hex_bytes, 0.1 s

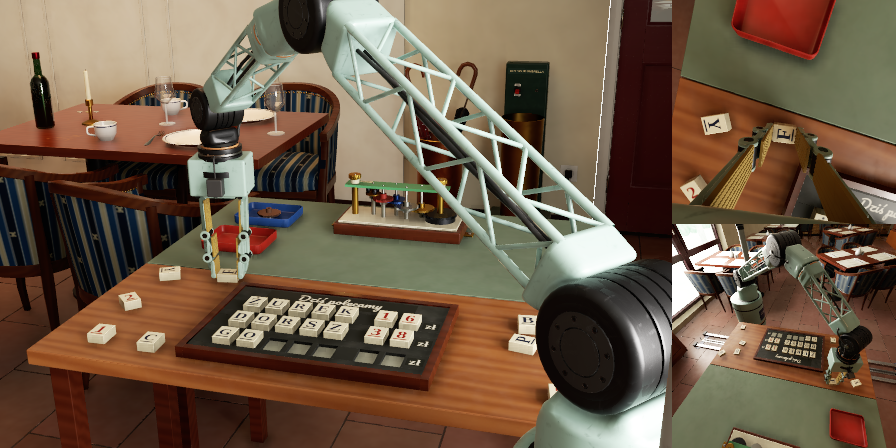R -244 657 1636, 0 100 -1, 99 0 -13, 43. Base. Camera 690, -1 33 94, 100 2 0

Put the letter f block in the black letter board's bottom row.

800800800800800800CEA800800800
